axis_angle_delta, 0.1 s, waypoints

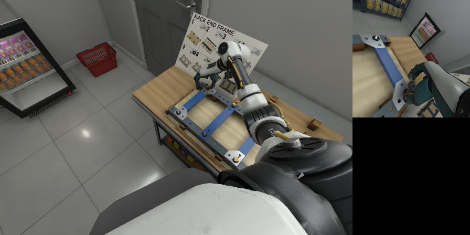R 512 -417 103, 0 -1 -100, 67 74 0, 48, tips 13 13 125, 23 76 126, 7 76 125, -10 40 66, -21 39 59. Base. Head -26 57. Camera 55 -37 709, 48 -23 -84, -44 -90 0

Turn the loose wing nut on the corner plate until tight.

position: 0.0 0.0 0.0; rotation: 0.92 0.27 -0.28 0.8; gripper: 3.1; thumb: 0.6 0.7 0.0; index: 0.0 0.1 0.0; middle: 0.0 0.1 0.0; ring: 0.0 0.0 -0.1; little: -0.1 0.0 0.0
base: 0.1 0.0 0.0
head: 0.0 -0.2
